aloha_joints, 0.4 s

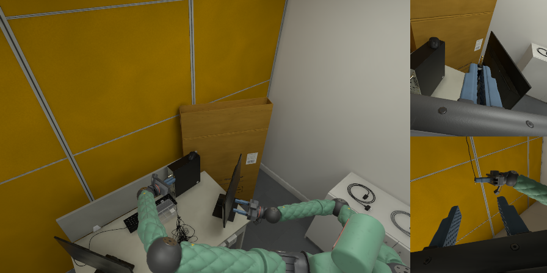R joints 68 1 -86 121 -2 -36 69, 421 448 551, 14 99 3, -99 14 0, 55. L joints 30 127 -63 99 31 55 66, 498 842 623, 83 -48 -27, -50 -87 0, 6. Torso joints 826. Camera -384 524 1702, 77 11 -63, 14 -99 1
[0.521, 2.222, -1.107, 1.722, 0.545, 0.955, 1.158, 0.06, 1.194, 0.021, -1.500, 2.112, -0.031, -0.636, 1.213, 0.50, 0.826]

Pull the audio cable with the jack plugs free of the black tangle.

[0.533, 2.229, -1.108, 1.767, 0.544, 0.934, 1.137, 0.00, 1.187, -0.004, -1.497, 2.070, -0.038, -0.615, 1.206, 0.50, 0.826]
